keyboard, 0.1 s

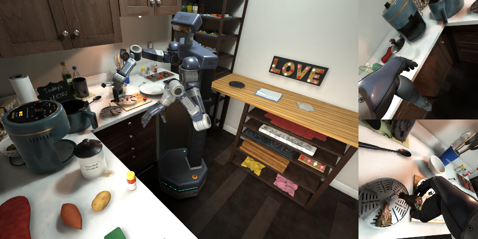R -450 707 1286, -1 100 2, -46 -2 89, 37, tips 15 18 125, 24 70 126, 6 72 125, -10 43 56, -22 42 51. L -110 608 859, 0 100 0, 97 0 25, 96, tips 15 12 123, 21 -106 124, 4 -106 125, -13 -107 122, -28 -104 102. Base. Camera 818, 3 56 83, 100 -5 0

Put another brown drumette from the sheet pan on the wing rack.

R> f3 x15
